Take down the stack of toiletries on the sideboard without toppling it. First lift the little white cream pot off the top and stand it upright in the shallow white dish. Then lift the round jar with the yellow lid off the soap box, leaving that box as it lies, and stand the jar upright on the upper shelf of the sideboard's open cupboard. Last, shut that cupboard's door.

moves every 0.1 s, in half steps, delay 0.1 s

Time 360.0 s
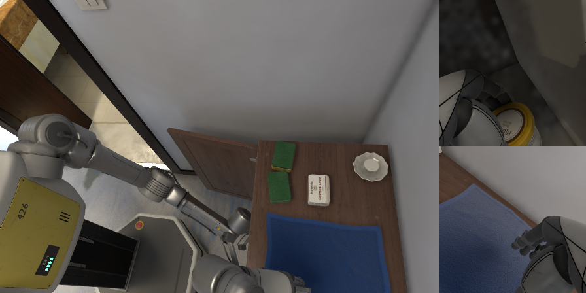C559 R490693256500600500599500485104t509490633i525612635m507613635r489613631e426627182 L495801290514595472402517511057t513485634i525412635m507412635r489417631e392718336

Lt501477496
Lt501477496
Lt501477496
Lt501477496
Lt501477496
L500500500t501477496
Lt501477496
Lt501477496
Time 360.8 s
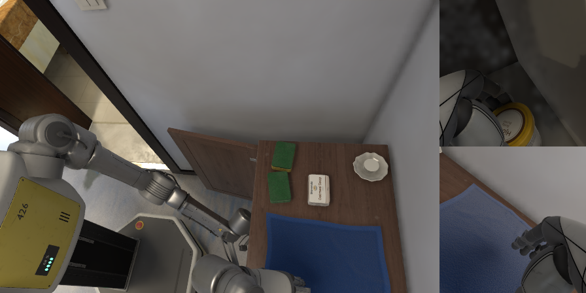C559 R490693256500600500599500485104t509490633i525612635m507613635r489613631e426627182 L495802290514595472402517511057t513485634i525412635m507412635r489417631e393717334

Lt501477496
Lt501477496
Lt501477496
L498504501t501477496
L498508501t501477496
L500508500t501477496
L500508500t501477496
L500508500t501477496
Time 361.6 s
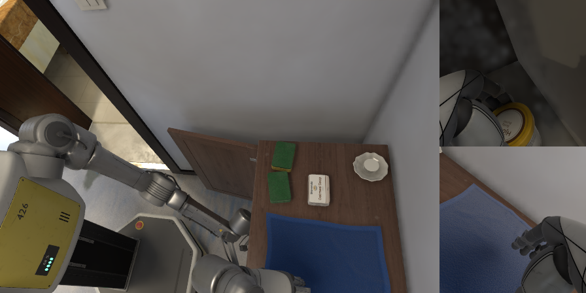C559 R490693256500600500599500485104t509490633i525612635m507613635r489613631e426627182 L496803290514595472402517511057t513485634i525412635m507412635r489417631e393717332

L497508499t501477496
L496510500t501477496
L498500501t501477496
Lt501478496
Lt501478496i498512500
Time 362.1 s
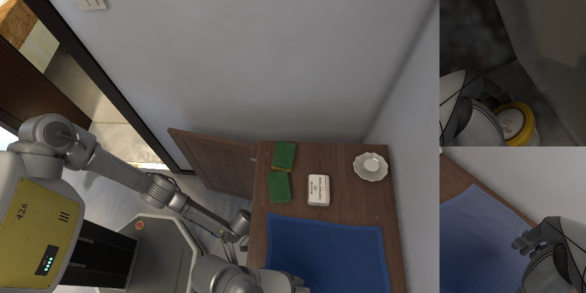C559 R490692256500600500599500485104t509490633i525612635m507613635r489613631e426627182 L496804290514595472402517511057t513485634i525411635m506412636r489417631e394716331

Lt501478496
Lt501478496
Lt501478496
Lt500486498i499507499m500505499
Lt500498500i500501500m500501500
Lt500501500i500499500m500499500r500499500
hold
